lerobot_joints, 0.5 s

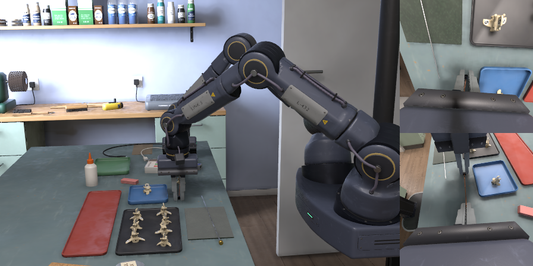R joints 2 47 -31 84 49 73 42, 515 -231 38, 4 71 -70, 100 -5 0, 1. L joints -32 64 -4 69 -13 56 -53, 521 -85 14, -1 -6 -100, 100 -3 0, 9. Torso joints 456. Base. Camera 535 1173 499, -6 -97 -23, -100 7 -2
{"right_j1.pos": 2.5, "right_j2.pos": 47.5, "right_j3.pos": -31.0, "right_j4.pos": 84.2, "right_j5.pos": 48.6, "right_j6.pos": 72.6, "right_j7.pos": 42.1, "right_grip.pos": 1, "left_j1.pos": -32.0, "left_j2.pos": 63.9, "left_j3.pos": -3.6, "left_j4.pos": 69.2, "left_j5.pos": -13.2, "left_j6.pos": 56.4, "left_j7.pos": -53.3, "left_grip.pos": 8, "t1.pos": 456.4, "forward.pos": 0.0, "left.pos": 0.0, "turn_left.pos": 0.0}

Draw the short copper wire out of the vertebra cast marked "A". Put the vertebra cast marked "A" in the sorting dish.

{"right_j1.pos": 2.5, "right_j2.pos": 47.5, "right_j3.pos": -31.0, "right_j4.pos": 84.2, "right_j5.pos": 48.6, "right_j6.pos": 72.6, "right_j7.pos": 42.1, "right_grip.pos": 0, "left_j1.pos": -29.1, "left_j2.pos": 59.7, "left_j3.pos": -3.9, "left_j4.pos": 74.3, "left_j5.pos": -13.9, "left_j6.pos": 54.7, "left_j7.pos": -55.9, "left_grip.pos": 0, "t1.pos": 456.4, "forward.pos": -0.1, "left.pos": -0.1, "turn_left.pos": 0.0}
